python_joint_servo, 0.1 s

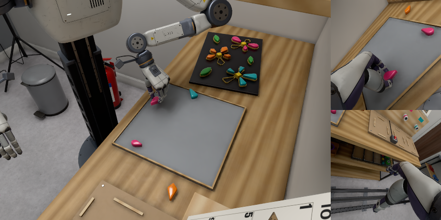R joints 80 124 -146 141 -15 -27 76, 190 -370 85, 0 0 -100, 100 0 0, 96, tips 15 -12 123, 21 106 124, 4 106 125, -13 107 122, -28 104 102. L joints 49 41 -112 138 -1 -101 115, 293 130 58, 0 0 -100, -98 -18 0, 11, tips 15 -28 124, 15 -63 126, 6 -44 70, -10 -40 61, -21 -39 56. Torso joints 783. Base. Camera 876 -247 724, -56 40 -73, 60 80 -2
right.servo_j([1.399, 2.170, -2.554, 2.462, -0.269, -0.478, 1.318])
right.gripper.move(0.096)
right.move_thumb(0.015, -0.012, 0.123)
right.move_index(0.021, 0.106, 0.124)
right.move_middle(0.004, 0.106, 0.125)
right.move_ring(-0.013, 0.107, 0.122)
right.move_little(-0.028, 0.104, 0.102)
left.servo_j([0.852, 0.716, -1.961, 2.403, -0.017, -1.762, 2.007])
left.gripper.move(0.011)
left.move_thumb(0.015, -0.028, 0.124)
left.move_index(0.015, -0.063, 0.126)
left.move_middle(0.006, -0.044, 0.070)
left.move_ring(-0.010, -0.040, 0.061)
left.move_little(-0.021, -0.039, 0.056)
torso.move(0.783)
base.move(0.000, 0.000, 0.000)

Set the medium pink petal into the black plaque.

right.servo_j([1.398, 2.171, -2.553, 2.463, -0.269, -0.479, 1.317])
left.servo_j([0.828, 0.797, -1.916, 2.448, 0.010, -1.825, 2.095])
left.gripper.move(0.000)
left.move_thumb(0.016, -0.037, 0.122)
left.move_index(0.016, -0.054, 0.123)
left.move_middle(0.006, -0.044, 0.067)
left.move_ring(-0.010, -0.041, 0.058)
left.move_little(-0.020, -0.040, 0.054)
